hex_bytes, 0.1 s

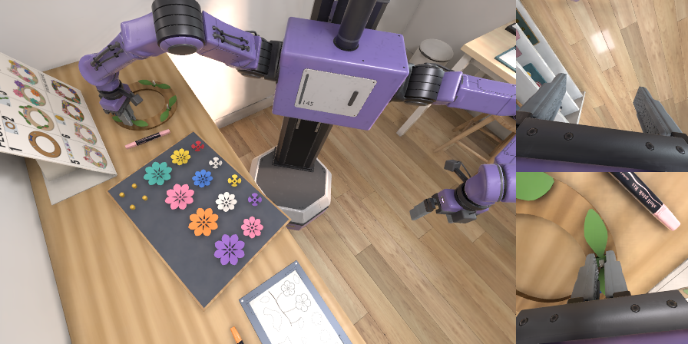R -403 709 579, 0 100 0, -21 0 -98, 14. L 526 649 232, 1 100 0, 100 -1 -6, 94. Base. Camera 739, 5 88 48, 100 -6 0

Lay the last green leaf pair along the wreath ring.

80080380F800800800DDE800800800800800800000800800800
